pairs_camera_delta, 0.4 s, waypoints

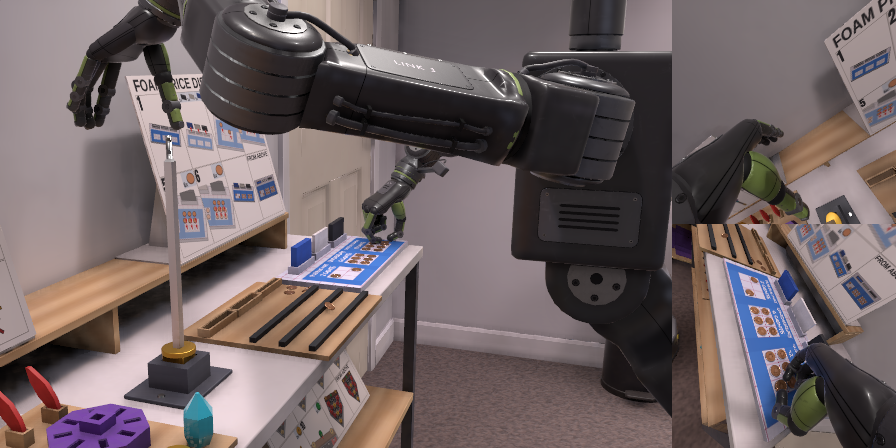R 103 43 1525, 1 97 23, -90 10 -41, 5, tips 18 32 107, 18 60 108, 7 44 65, -10 42 57, -22 41 52. L -252 -132 884, 0 97 22, 95 7 -30, 96, tips 15 12 123, 21 -106 124, 4 -106 125, -13 -107 122, -28 -104 102. Base. Camera 395, 1 -97 -22

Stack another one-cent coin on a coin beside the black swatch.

R: position x=+0 y=+2 z=+1 rotation rx=-0.1 ry=-0.6 rz=+0.3 grip=+6 thumb thumb_x=+0 thumb_y=-5 thumb_z=+0 index index_x=+0 index_y=+5 index_z=+0 middle middle_x=+0 middle_y=+0 middle_z=+1 ring ring_x=+0 ring_y=+0 ring_z=+0 little little_x=+0 little_y=+0 little_z=+0 | L: position x=+0 y=+0 z=+0 | base forward=+0 left=+0 turn_left=+0.0
